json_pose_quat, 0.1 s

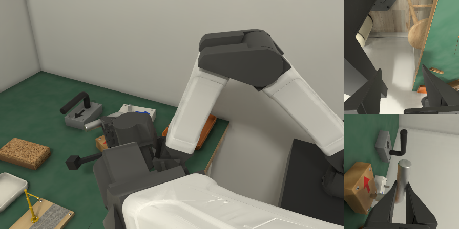R 603 -253 98, 70 -70 -11, 10 -5 99, 18. L 285 49 111, -5 -51 -86, 99 5 -9, 75. Camera 207 265 557, 32 -77 -56, -91 -40 4
{"right": {"position": [0.603, -0.253, 0.098], "rotation": [0.622, 0.682, 0.296, 0.245], "gripper": 0.018}, "left": {"position": [0.285, 0.049, 0.111], "rotation": [0.159, 0.655, 0.707, -0.212], "gripper": 0.075}}

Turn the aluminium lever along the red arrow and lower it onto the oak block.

{"right": {"position": [0.603, -0.253, 0.095], "rotation": [0.621, 0.683, 0.296, 0.245], "gripper": 0.008}}
